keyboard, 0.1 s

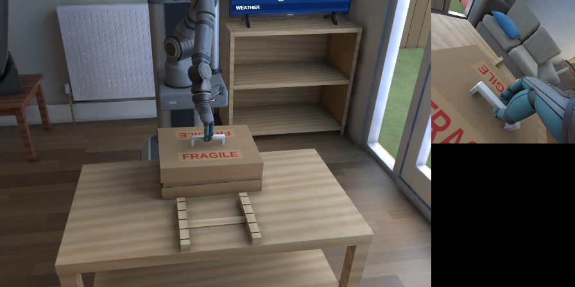R -27 649 1185, -3 100 4, 18 4 -98, 10, tips 13 27 104, 17 49 105, 3 49 105. Base. Camera 1256, 0 49 87, 100 0 0

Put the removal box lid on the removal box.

> f2 w1 x10
